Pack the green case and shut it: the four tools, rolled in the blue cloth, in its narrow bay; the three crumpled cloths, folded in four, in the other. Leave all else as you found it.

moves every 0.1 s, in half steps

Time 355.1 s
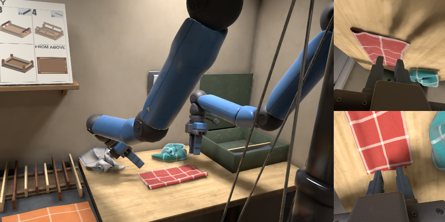C516 R537624521496596474463523590026e594568477 L483627497568572511469514594024e495566432

R511480489513526505500 L522480500514518523500
R512480492514526503504 L523482501514518523500
R512480496514526503500 L523486501515520521503
R512480496514526503503 L523488503515520521505
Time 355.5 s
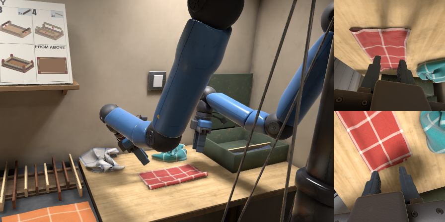C516 R540619519489598486481512598037e601573470 L488623497556582511482499598033e504571427

R514482497514526503500 L524490505514518523500
R516482498512526503500 L526494506514518523503
R518484499509528504500 L528498505512520520500
R518484499506528507503 L530500506510524519503
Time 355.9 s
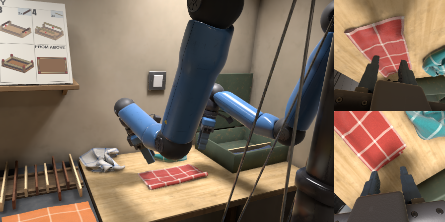C516 R543615518484599498502502600040e606575463 L494622498543589513498487599038e511573423

R520484499501528507500 L531502508508526518500
R522484500500530506500 L533502509506528517503
R525486503500530506500 L536502508505528515500
R528486505500528506504 L538502509505528515503
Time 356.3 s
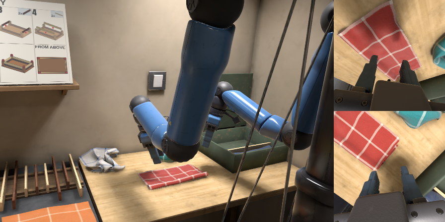C516 R548612519479598503525502597043e611576459 L502622500533594509521483596044e515574422

R532484506500528506500 L539502509504528517500
R534486507500530506500 L541502510506528517500
R538486509500530506500 L540504512507528516500
R539486509500530506500 L542504514505528515504
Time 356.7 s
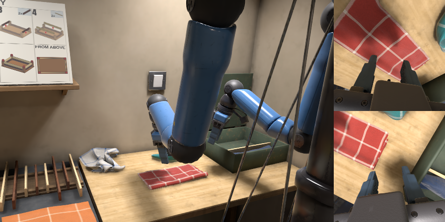C516 R556608520475597508546504589047e616577455 L511623502522597507544483588047e519575421

R540488512500528506500 L542504514504528517500
R543488515500528506504 L543504517504528517500
R545488516500530506500 L543504517505528515500
R549490517500530506500 L542504519505528515500
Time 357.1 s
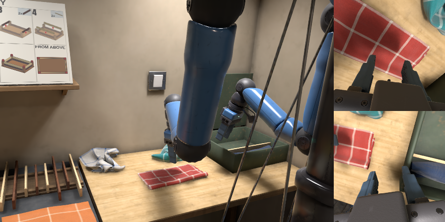C516 R566605524473595514565508576047e620578451 L520624506511599507564488576051e523574423

R551490518500530506500 L542506519501530513500
R553490519500530506500 L544508520496532509500
R552490521500528506500 L546512519494530509500
R552492521500528504500 L546516520494530509500
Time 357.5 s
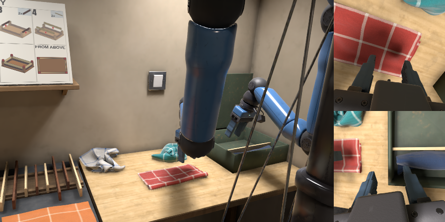C516 R577603528471594520580512559051e622578447 L530626510503600503581495558051e526573429

R546494520500524504500 L540516518495526507500
R536496517499518504500 L529510514496518505500
R520498508499510502500 L517506507497510501500
L506502502
